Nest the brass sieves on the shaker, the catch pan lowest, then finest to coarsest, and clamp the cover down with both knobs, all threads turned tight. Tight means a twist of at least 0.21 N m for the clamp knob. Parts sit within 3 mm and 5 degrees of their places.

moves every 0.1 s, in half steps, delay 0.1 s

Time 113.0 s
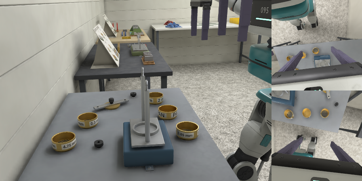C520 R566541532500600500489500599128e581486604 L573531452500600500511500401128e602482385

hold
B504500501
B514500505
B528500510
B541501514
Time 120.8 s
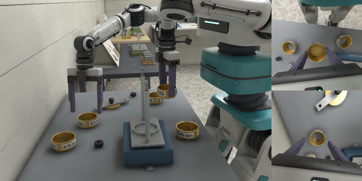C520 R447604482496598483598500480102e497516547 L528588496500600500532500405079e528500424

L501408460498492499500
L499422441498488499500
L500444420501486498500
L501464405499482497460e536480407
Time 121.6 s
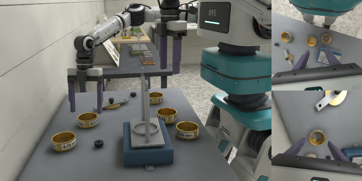C520 R447604482496598483598500481102e497516547 L528561472500600501547501412056e538487398

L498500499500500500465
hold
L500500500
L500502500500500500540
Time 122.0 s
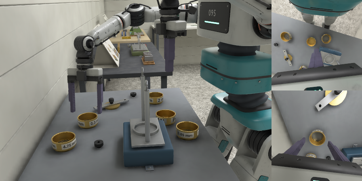C520 R447604482496598483598500480102e497516547 L528562473500600500547500412000e538487398

L501518503500500500540
L502540505500502500540
L500566517500506500540
L496586530500512500540
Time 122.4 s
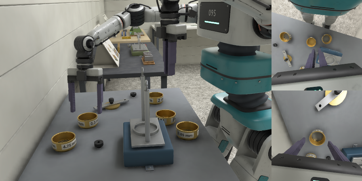C520 R447604482496598483598500480102e497516547 L528566473500600500546500411025e537489399

L493594540500516500540
L489596543500518500537e470550549
L492598535499514502500e476548545
L493596525501510503500e483550538
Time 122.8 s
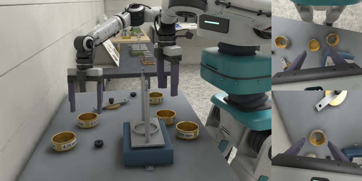C520 R447604482496598483598500480102e497516547 L527584480501600500538499407094e530500409

L497576514
L499552504
L500528500
L500510500
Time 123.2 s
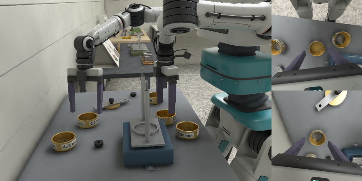C520 R447604482496598483598500480102e497516547 L526603485500600500532500405102e527509414

hold
hold
L500512500
L500526500
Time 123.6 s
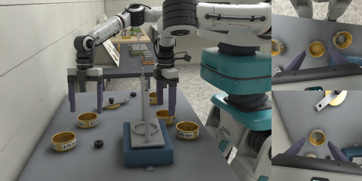C520 R447604482496598483598500480102e497516547 L526605485500600500532500405102e527510414

L500534500
L500534500
L500530500
L500524500
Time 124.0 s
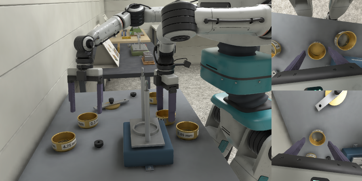C520 R447604482496598483598500480102e497516547 L526612485500600500532500405102e527514415

L500514500
hold
hold
hold
L501498498500500500460
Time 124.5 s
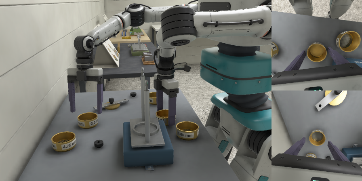C520 R447604482496598483598500480102e497516547 L526615485500600500532500405102e527517416

L501500498500500500460
L500500500500500500460
L500500500501500498460
L500500500500500500460
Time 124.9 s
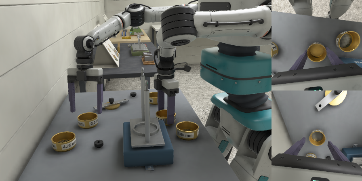C520 R447604482496598483598500480102e497516547 L526615484500600500532500405079e527517416

L500500500500500500490
L500500500500500500490
L500500500500500500490
hold
hold
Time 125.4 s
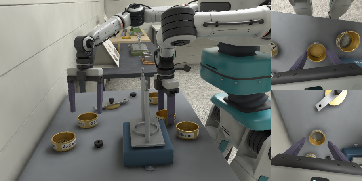C520 R447604482496598483598500480102e497516547 L526615484500600500532500405079e527517416

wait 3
L500478500
L500452500e502466494
L500428500e504450493
L501410503
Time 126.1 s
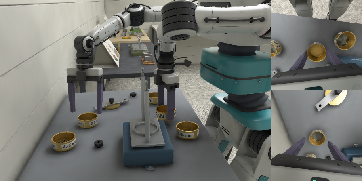C520 R447604482496598483598500480102e497516547 L526608484500600500532500405079e527513415

L502400501
L503396499
L501396498
L499396497
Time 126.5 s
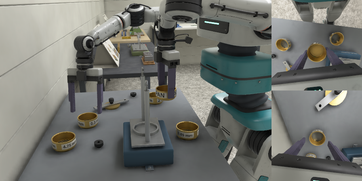C520 R447604482496598483598500480102e497516547 L526585485500600500532500405079e529501412

L498396495498498499500e518446489
L497396490498496499500e520446490
L493398485500496500500e522452484
L488402479500496500500e524460479
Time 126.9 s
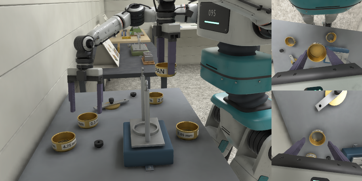C520 R447604482496598483598500480102e497516547 L526561483500600500533500406079e533490409

L480418459500490500500e526470469
L470438439500484500500e526482454
L460460421500480500500e528494442
L455478410498476499500e529502440
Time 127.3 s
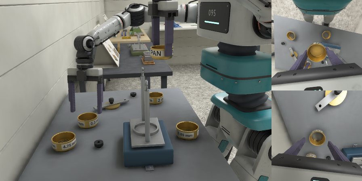C520 R447604482496598483598500480102e497516547 L520545472500600501542501409079e539483401

L454486406498470499500e531506441
L456490407500466500500e532508443
L459500405499466502500
L461516410497468501500
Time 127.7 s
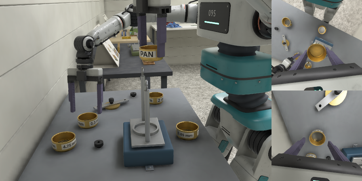C520 R447604482496598483598500480102e497516547 L511542454500600501559501419079e546484387

L470548433498476499500
L481580456498486499500
L491598476499492502500
L495602490499496502500e496538486
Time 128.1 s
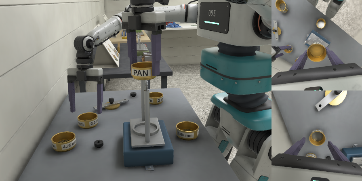C520 R447604482496598483598500480102e497516547 L505552438500600500573500432079e550491379

L499602496500498500500
L500602500
L500600500
L502592501
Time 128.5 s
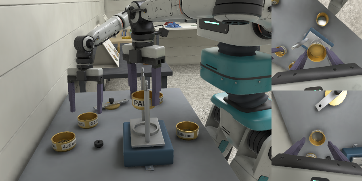C520 R447604482496598483598500480102e497516547 L504579437500600500575500433079e548501376

L501570503e494528500
L501546503
L500522500
hold
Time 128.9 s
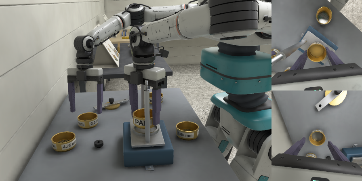C520 R447604482496598483598500480102e497516547 L505593437500600500574500433079e546508377

hold
hold
R502514501 L503504499
R503528499 L503510499
R503534499 L501512498
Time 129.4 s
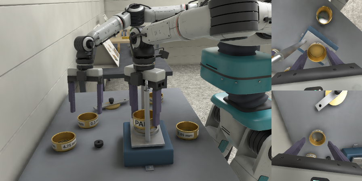C520 R447605482496598483598500480102e497517547 L505593437500600500575500433079e546509376

R500534500 L500512500
R500532500 L500514500
R500524500 L500512500
R502514501 L500506500
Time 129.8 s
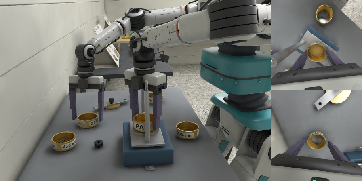C520 R447613482497598483598500480102e498521545 L505596437500600500575500433079e546511376

hold
hold
hold
R498498499500500500460 L500502500500500500510
R498498499500500500460
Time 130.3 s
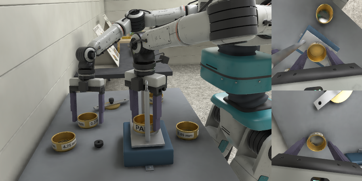C520 R447615482496598483598500480102e498522545 L505597437500600500575500433079e546511376

R500500500500500500460
hold
R500500500500500500460
R500500500500500500460
